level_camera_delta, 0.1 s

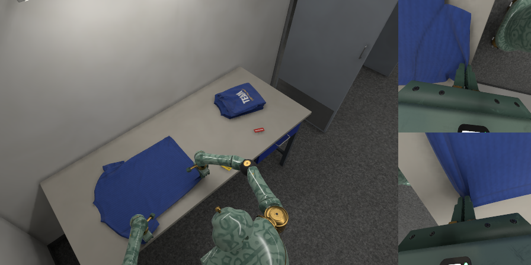R -21 1509 865, 1 100 0, -60 1 80, 3. L -333 1504 475, 0 100 0, 68 0 -73, 4. Base. Camera 2342, -2 77 63, 100 3 0

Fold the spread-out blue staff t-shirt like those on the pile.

R513499484499500500502 L515499482499501499502 B500500500
